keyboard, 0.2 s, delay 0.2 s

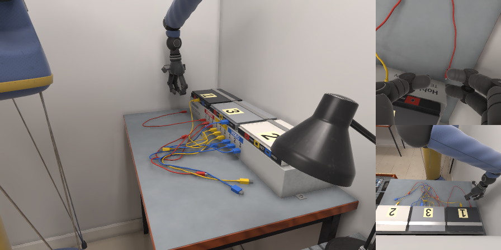R -51 340 1334, 7 100 1, -50 3 86, 24, tips 0 -24 158, 15 23 160, -15 23 160. Camera 464, 0 36 93, 100 1 0

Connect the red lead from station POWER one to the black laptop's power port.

> d7 f33 w11 q1
